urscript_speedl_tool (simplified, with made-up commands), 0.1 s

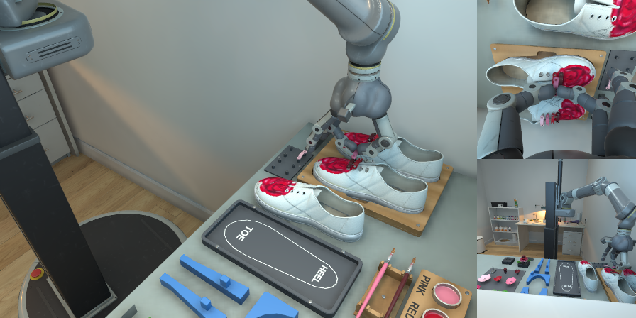R 229 534 667, 5 100 -5, -80 7 60, 1, tips 0 -14 158, 30 96 176, 0 10 160, -30 96 176. Base. Camera 645, -3 63 77, 100 5 0

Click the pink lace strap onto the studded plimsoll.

speedl(in_tool([-0.006, -0.043, 0.033, 0.00, 0.00, 0.00]), a=5)
rq_move(255)
set_thumb([0.000, 0.000, 0.000])
set_index([0.000, 0.000, 0.000])
set_middle([0.000, 0.000, 0.000])
set_ring([0.000, 0.000, 0.000])
set_base([0.000, 0.000, 0.00])
